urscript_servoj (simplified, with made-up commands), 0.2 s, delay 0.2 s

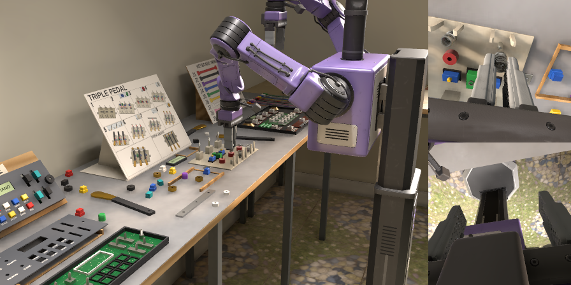R joints 141 44 86 110 87 134 -158, 333 -131 386, 0 0 -100, 0 -100 0, 94. L joints 126 11 51 105 -40 -66 88, 430 18 76, 0 0 -100, 1 100 0, 15. Torso joints 689. Base. Camera -233 1546 597, 41 -86 -30, -90 -43 0
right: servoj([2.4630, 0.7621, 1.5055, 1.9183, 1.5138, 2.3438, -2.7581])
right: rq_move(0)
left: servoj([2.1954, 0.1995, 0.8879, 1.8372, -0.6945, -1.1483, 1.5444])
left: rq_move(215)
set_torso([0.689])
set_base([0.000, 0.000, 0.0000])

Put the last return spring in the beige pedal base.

left: servoj([2.1695, 0.1825, 0.8654, 1.8294, -0.7262, -1.1100, 1.5389])
left: rq_move(229)
set_base([0.000, 0.000, 0.0001])
